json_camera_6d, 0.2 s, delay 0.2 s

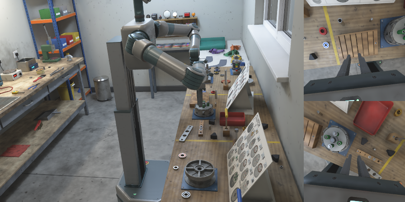R 317 22 1933, 9 91 40, 12 39 -91, 23. L 338 -119 2263, 10 91 40, -19 41 -89, 29. Base. Camera 953, -10 -91 -40
{"right": {"position": [0.317, 0.022, 1.933], "rotation": [0.989, -0.133, 0.072, 0.119, 0.388, -0.914], "gripper": 0.023}, "left": {"position": [0.338, -0.119, 2.263], "rotation": [0.977, -0.010, -0.211, -0.189, 0.410, -0.892], "gripper": 0.029}, "base": [0.000, 0.000, 0.000]}

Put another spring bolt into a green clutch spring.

{"right": {"position": [0.313, 0.107, 1.871], "rotation": [0.737, -0.329, 0.590, 0.669, 0.236, -0.705], "gripper": 0.023}, "left": {"position": [0.338, -0.120, 2.263], "rotation": [0.977, -0.010, -0.211, -0.189, 0.409, -0.893], "gripper": 0.029}, "base": [0.000, 0.000, 0.000]}
